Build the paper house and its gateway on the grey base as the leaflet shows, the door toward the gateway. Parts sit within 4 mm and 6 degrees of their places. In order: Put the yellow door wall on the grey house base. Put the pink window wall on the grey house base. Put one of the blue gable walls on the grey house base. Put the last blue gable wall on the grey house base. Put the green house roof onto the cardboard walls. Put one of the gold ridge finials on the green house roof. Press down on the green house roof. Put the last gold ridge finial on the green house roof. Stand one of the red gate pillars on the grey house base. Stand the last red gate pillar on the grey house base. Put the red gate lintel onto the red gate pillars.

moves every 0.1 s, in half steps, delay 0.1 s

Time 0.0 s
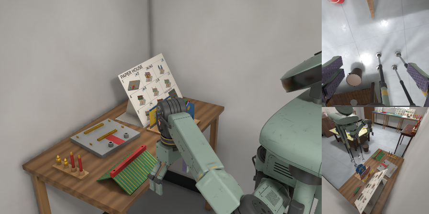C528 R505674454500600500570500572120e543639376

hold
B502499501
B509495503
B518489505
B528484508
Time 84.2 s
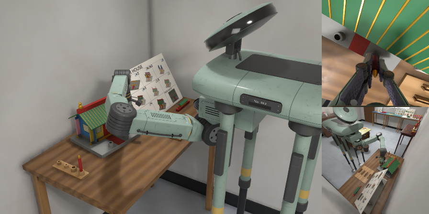C528 R455705594500600500518500598011e463647504

R500502500
hold
hold
hold
R500486500500500500506
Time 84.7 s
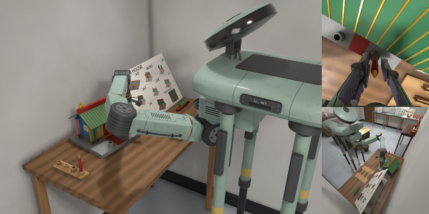C528 R455705594500600500518500598024e463647504

R500460500
R497432495
R492412487
R478420463
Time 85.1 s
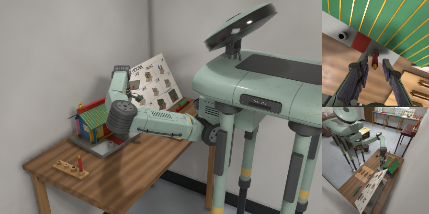C528 R455700594500600500518500598030e464644504

R460452432
R446488410
R440502402e528518429
R440506402e530516434
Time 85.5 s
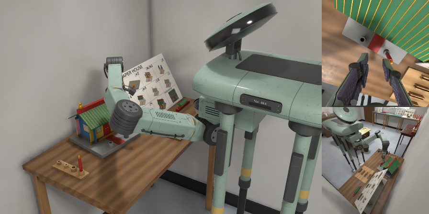C528 R447687582500600500518500598030e468642495

R441508400e531518439
R441510400e529520444
R442508401e527520452
R442508403e527516458
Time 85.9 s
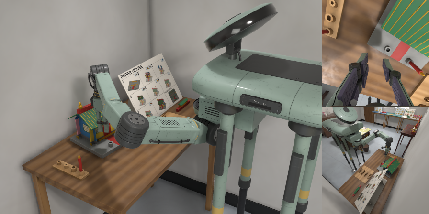C528 R435688561500600500518500598030e474646482

R442508403
R443506405
R443506405
R451506418
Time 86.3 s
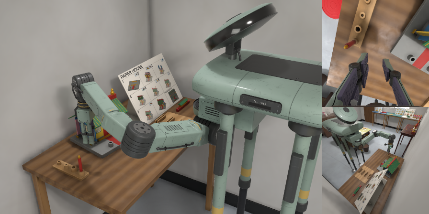C528 R424690544500600500518500598030e480650474

R462506437
R477504463
R491502484
R499500497
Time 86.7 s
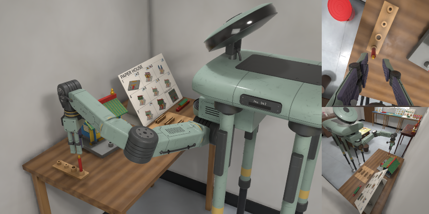C528 R414691527500600500518500598030e482652471

hold
hold
R502522501
R502546501500500500494
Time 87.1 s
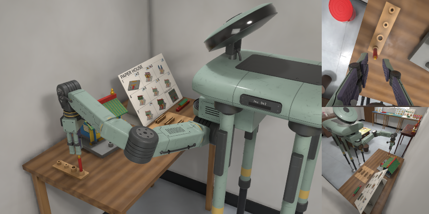C528 R414691527500600500518500598030e482652471

R500562500
R500560500
R500554500
R500542500500500500500
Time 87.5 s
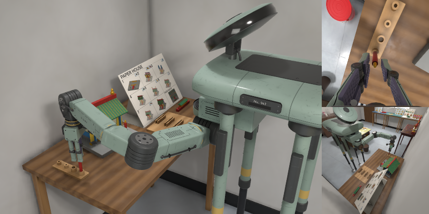C528 R414702527500600500518500598024e482657469

R500526500
hold
hold
R500500500500500500485
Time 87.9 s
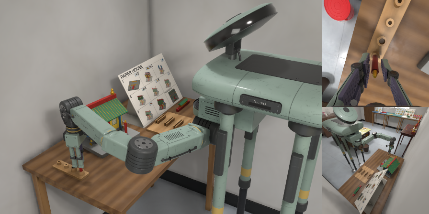C528 R414708527500600500518500598024e482660469

hold
hold
hold
hold
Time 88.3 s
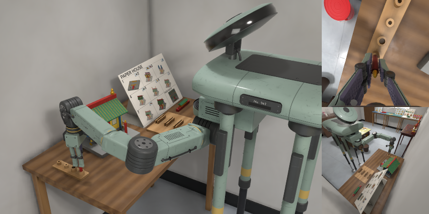C528 R414708527500600500518500598012e482660469

hold
R500500500500500500497
hold
hold
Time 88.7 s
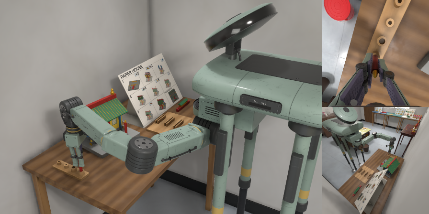C528 R414708527500600500518500598011e482660469

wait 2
R500482500
R500466500
R501452503
R507454511
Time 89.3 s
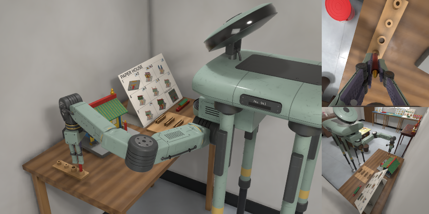C528 R414704527500600500518500598011e482658469

R519458538
R533466566
R542478583
R544488590
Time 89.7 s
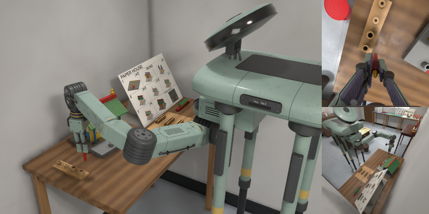C528 R419695536500600500518500598011e480653472

R547492594
R547494594
R547494592
R547496592
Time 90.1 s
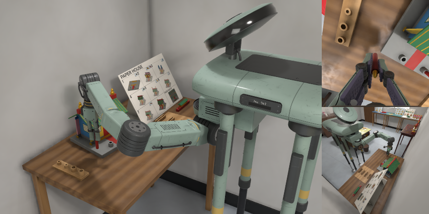C528 R429693556500600499518501598011e475650479

R544504589
R539514580
R528524556
R514530528
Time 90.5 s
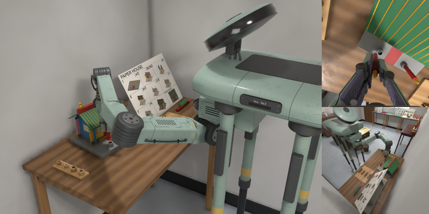C528 R438695573500600499518501598011e469648489

R504520508
hold
R500500500
R500500500
hold
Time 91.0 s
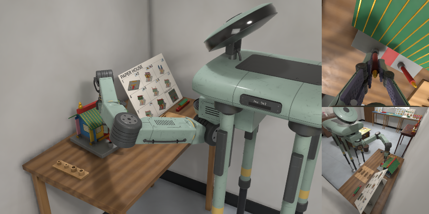C528 R439698575500600500518500598011e468650491

R500502500
R498504499
R498508499
R500510500
R500510500
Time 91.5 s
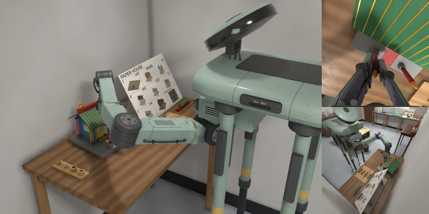C528 R438699575500600500518500598011e468650491

R500510500
R500510500
R500510500
R500510500
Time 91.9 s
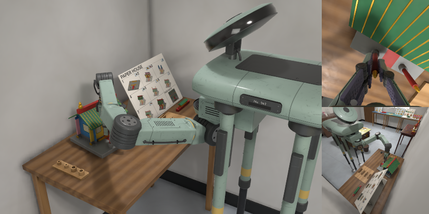C528 R439701575500600500518500598011e468651490

R500510500
R500512500
R500512500
R500510500
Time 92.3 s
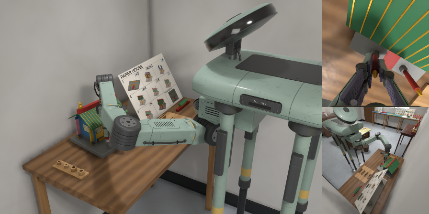C528 R439704575500600500518500598011e467653490

R500510500
hold
hold
R500502500500500500512
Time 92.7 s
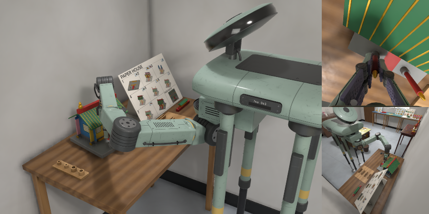C528 R439705575500600500518500598011e467653490

hold
hold
hold
R500494500500500500507
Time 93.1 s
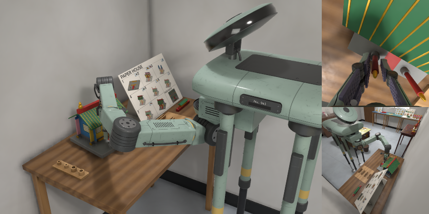C528 R439706575500600500518500598023e467654490

R500474500
R499448502e508466503
R505422504e508456509
R516412509500496500504e508452513
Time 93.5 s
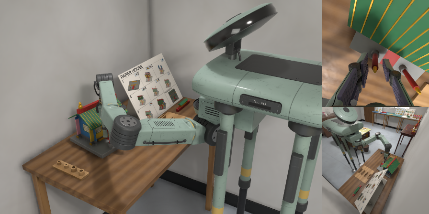C528 R439701575500600500518500598030e468651490

R545440530500488500500
R571474551500478500500
R586502565500474500500
R587512569501474498500
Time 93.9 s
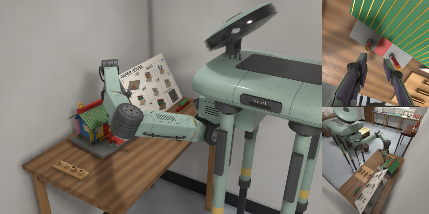C528 R447688581500600500510500600034e469642494

R583516572501474498500e481490557
R580516577501472498500e473506569
R577518580500472500500e474502578
R570516580500474500500e475506582
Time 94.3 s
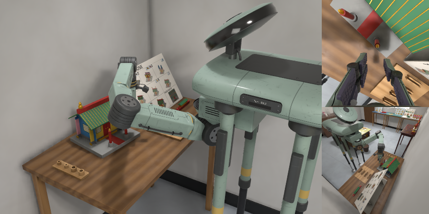C528 R462690594500600500493500600034e465640506

R570516582500474500500e476512591
R568516586501474498500
R566516587503474499500e489510597
R563514589502472501500e491520602
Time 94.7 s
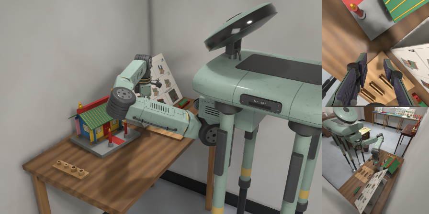C528 R479694613500600499472501596034e461640525

R561516588502472501500
R559516589500474500500
R558514591502474501500
R558514591502474501500
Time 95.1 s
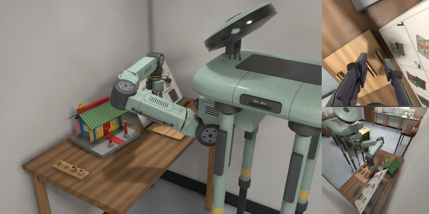C528 R492697631500600499453501588034e461642547

R556516590502474501500
R558516593503474499500
R558516591503474499500
R560514592502472501500
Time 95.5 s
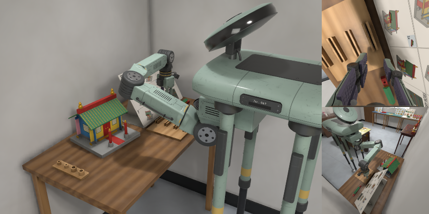C528 R503700648500600499439501580034e468641568

R560514592502472501500
R560514592502474501500
R559516587502474501500
R559516583502476501500
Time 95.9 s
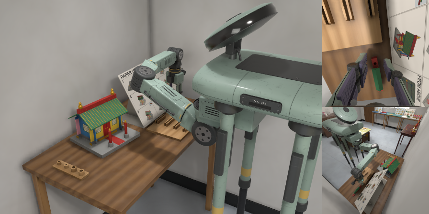C528 R515703667500600499425501566034e479643587

R546512564502480501500
R532506544502486501500
R514502522
R504502508
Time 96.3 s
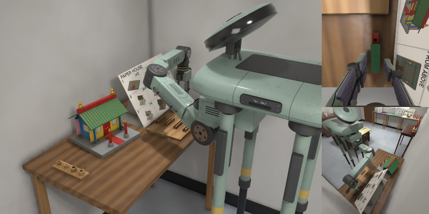C528 R527706682500600499415501553034e492646600

hold
R498500499502500501500
hold
hold
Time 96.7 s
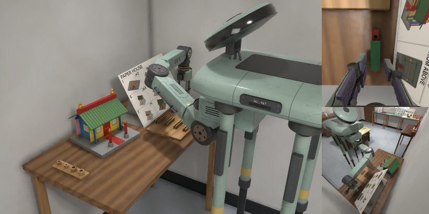C528 R528706684500600500415500552034e492647601

R502516501
R502534501
R502544501
R500544500
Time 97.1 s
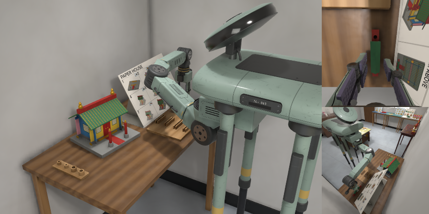C528 R528710684500600500415500552034e492648601

R500540500
R500534500
R500518500
hold
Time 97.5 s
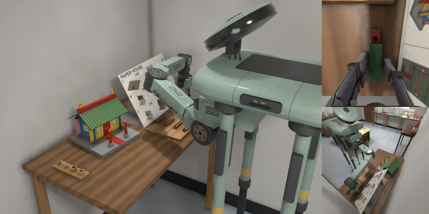C528 R528718684500600500415500552034e491652602

hold
R500500500500500500486
hold
hold
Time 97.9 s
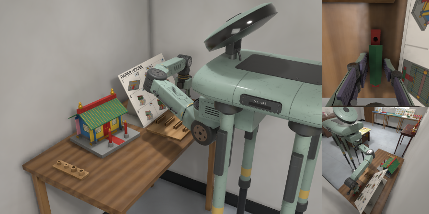C528 R528719684500600500415500552031e491652602

hold
hold
hold
R497478497
R491456489
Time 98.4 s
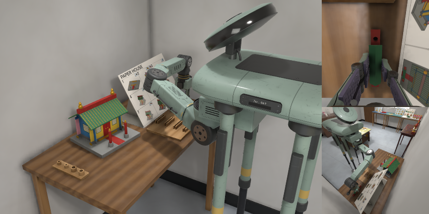C528 R528719684500600500415500552022e491652602

R472444465
R449450439500502500500
R431456422501504498500
R429464415499504497500
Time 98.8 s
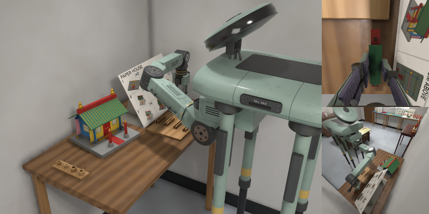C528 R523709677499600500415499552022e485646595

R429468411498504499500e432498412
R429470411e439506412
R427470410498504499500e446500408
R427468410498504499500
